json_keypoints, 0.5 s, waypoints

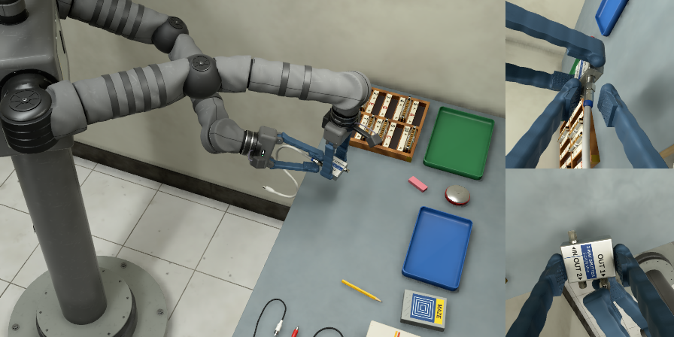R 718 -220 925, -3 3 -100, -72 -70 0, 54. L 680 -195 917, 93 -27 -26, -30 -11 -95, 21. Camera 243 -1366 2241, 15 66 -74, 98 -21 2
{"right": {"points": [721.4, -223.7, 1045.4, 744.3, -194.7, 925.5, 691.6, -246.0, 925.5]}, "left": {"points": [568.8, -162.5, 948.2, 674.0, -197.6, 898.0, 686.0, -193.0, 936.5]}}

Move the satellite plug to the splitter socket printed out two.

{"right": {"points": [721.4, -223.7, 1045.8, 740.7, -198.0, 925.9, 695.1, -242.5, 925.9]}, "left": {"points": [566.9, -164.4, 932.7, 680.5, -195.6, 906.2, 682.8, -198.2, 932.6]}}
